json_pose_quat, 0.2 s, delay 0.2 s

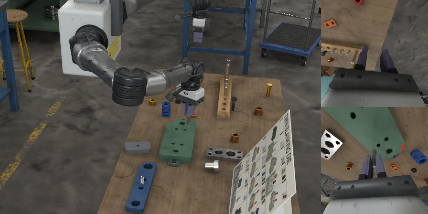R 439 -256 115, 0 0 -100, -87 50 0, 11. L 423 277 208, 0 0 -100, 0 100 0, 34. Base. Camera 547 -1825 1003, -12 87 -49, 99 15 3
{"right": {"position": [0.439, -0.256, 0.115], "rotation": [0.003, -0.500, 0.866, 0.001], "gripper": 0.011}, "left": {"position": [0.423, 0.277, 0.208], "rotation": [0.001, 0.000, -1.000, -0.002], "gripper": 0.034}, "base": [0.000, 0.000, 0.000]}

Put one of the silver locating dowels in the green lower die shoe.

{"right": {"position": [0.402, -0.334, 0.107], "rotation": [0.001, -0.500, 0.866, 0.000], "gripper": 0.000}}
